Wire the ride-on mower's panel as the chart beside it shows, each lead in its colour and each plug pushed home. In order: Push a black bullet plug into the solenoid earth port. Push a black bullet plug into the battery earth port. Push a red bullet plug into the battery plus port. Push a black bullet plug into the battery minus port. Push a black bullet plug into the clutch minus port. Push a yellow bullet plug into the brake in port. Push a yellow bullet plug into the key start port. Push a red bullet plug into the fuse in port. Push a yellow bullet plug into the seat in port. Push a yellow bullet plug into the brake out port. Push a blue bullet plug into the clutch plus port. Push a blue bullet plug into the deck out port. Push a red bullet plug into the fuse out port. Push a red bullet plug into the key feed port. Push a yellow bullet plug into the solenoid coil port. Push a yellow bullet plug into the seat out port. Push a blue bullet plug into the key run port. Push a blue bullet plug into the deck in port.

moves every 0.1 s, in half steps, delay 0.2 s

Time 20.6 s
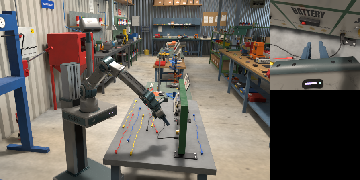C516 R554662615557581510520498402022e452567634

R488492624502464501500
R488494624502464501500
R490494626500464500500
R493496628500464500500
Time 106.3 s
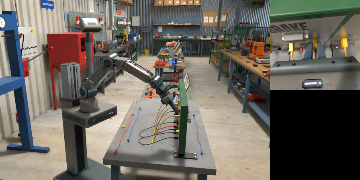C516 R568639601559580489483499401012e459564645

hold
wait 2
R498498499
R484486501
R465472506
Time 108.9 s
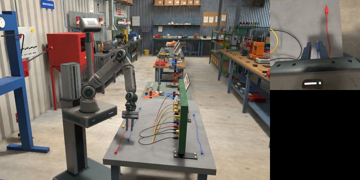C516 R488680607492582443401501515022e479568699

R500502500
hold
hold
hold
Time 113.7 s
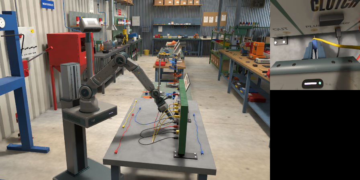C516 R570675659557581491484500401012e475565673

R517500498
R517500498
R518500496
R520500497
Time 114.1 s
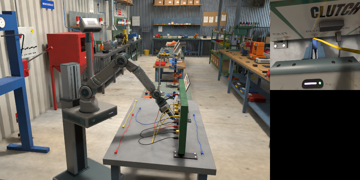C516 R574675658560580490484500401012e477567673

R522500497
R522500497
R522502497
R524502498
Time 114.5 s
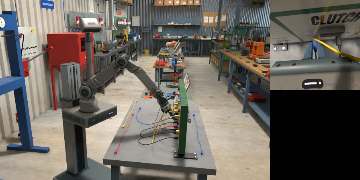C516 R576675657558581490484499401012e478569672

R520502500
R512502501
R503502502
R502500501
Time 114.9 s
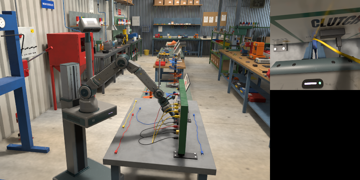C516 R576675657558581490484499401012e478569672

hold
hold
R502500501
R500500500501500498510
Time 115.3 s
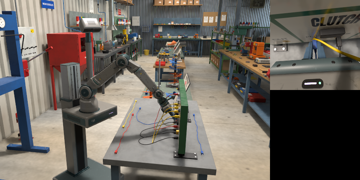C516 R576675657559580490484499401012e478568672

hold
hold
hold
hold
hold
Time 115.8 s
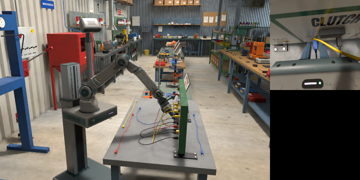C516 R576675657560580491484500401022e477568672

R499498502499500504500
R499496502501500506478
R497496500
R498498499500500503500
hold
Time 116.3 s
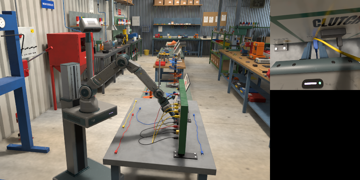C516 R576675657558581491484500401012e477568671

hold
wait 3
R500500503
R501500506
hold
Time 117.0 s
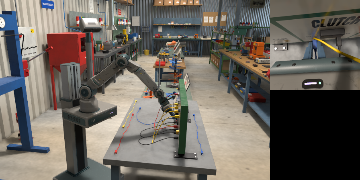C516 R576675657557582491484499401012e477568671

hold
R503500502
R508500503
R513500502
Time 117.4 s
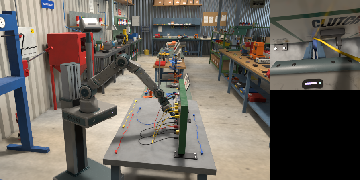C516 R576675657557582490484499401012e477568671

R517500501
R522500501
R526500499501498496500
R530500500
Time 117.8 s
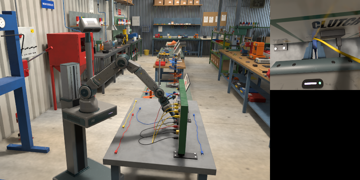C516 R576674657555583490484499401012e478569671

R536500499
R504504501500500500500
hold
R504504501
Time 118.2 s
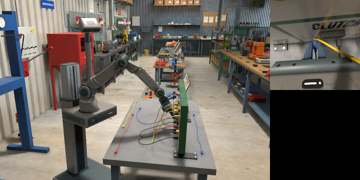C516 R576674657554583490484499401012e478569670

hold
hold
R506504499
hold
R503504500
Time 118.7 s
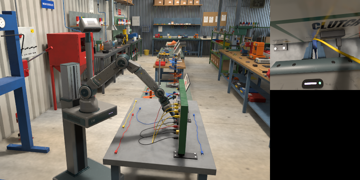C516 R576674657555583490484499401012e478569670

hold
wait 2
R500504500500500500510
hold
R502502501
